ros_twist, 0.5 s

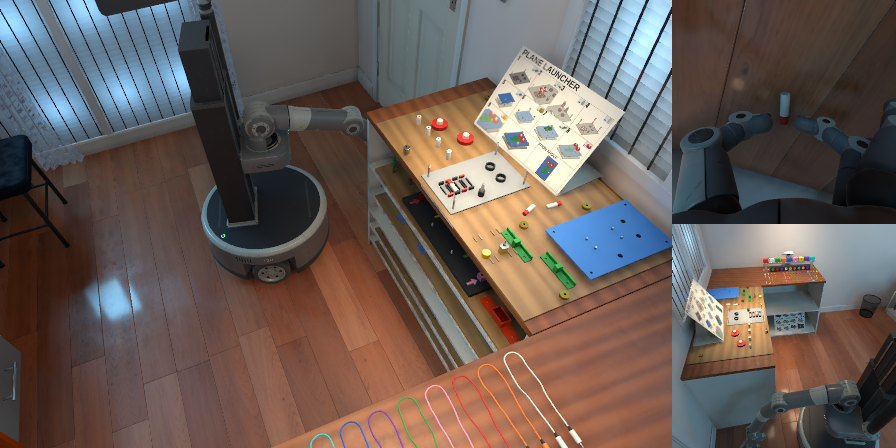R 627 107 33, 0 0 -100, 79 61 0, 27, tips 0 -26 158, 30 125 157, 0 24 160, -30 123 159. Base. Camera 221 -1647 1955, 5 65 -76, 99 -13 -5

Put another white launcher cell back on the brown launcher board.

twist: {linear: {x: 0.001, y: 0.001, z: -0.006}, angular: {x: 0.00, y: 0.00, z: 0.00}}
gripper: {position: 0.026}
thumb: {thumb_x: 0.000, thumb_y: 0.000, thumb_z: 0.000}
index: {index_x: 0.000, index_y: 0.000, index_z: 0.000}
middle: {middle_x: 0.000, middle_y: 0.000, middle_z: 0.000}
ring: {ring_x: 0.000, ring_y: 0.000, ring_z: 0.000}
cmd_vel: {linear: {x: 0.000, y: 0.000}, angular: {z: 0.000}}
